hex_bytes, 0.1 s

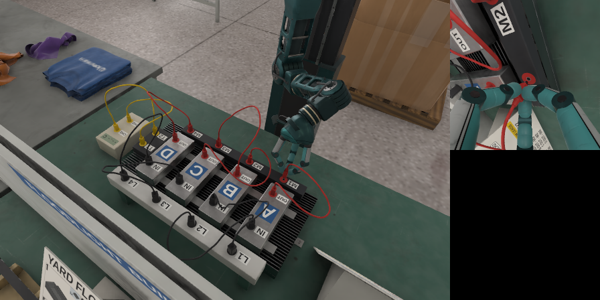R 200 641 513, -17 89 -42, 98 21 5, 4, tips 0 -14 151, 3 2 151, -12 7 151. Base. Camera 769, 2 74 67, 100 -3 0

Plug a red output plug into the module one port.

810809816800800800FFF800800800800800800800800800800800800
